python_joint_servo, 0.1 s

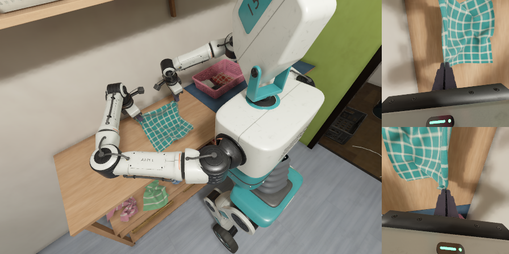R joints 115 -8 -120 60 -70 79 -20, 566 9 137, 24 -20 -95, 95 -13 27, 2. L joints 93 49 -84 85 93 -80 -56, 581 248 139, 24 -21 -95, -97 1 -25, 2. Torso joints 300. Base. Camera -118 419 773, 54 -38 -75, -66 -75 -9
right.servo_j([2.000, -0.145, -2.095, 1.053, -1.214, 1.377, -0.342])
right.gripper.move(0.002)
left.servo_j([1.630, 0.855, -1.474, 1.483, 1.628, -1.390, -0.979])
left.gripper.move(0.002)
torso.move(0.300)
base.move(0.000, 0.000, 0.000)

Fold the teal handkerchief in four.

right.servo_j([1.971, -0.137, -2.118, 1.061, -1.263, 1.312, -0.356])
right.gripper.move(0.000)
left.servo_j([1.590, 0.846, -1.477, 1.469, 1.588, -1.318, -0.983])
left.gripper.move(0.000)
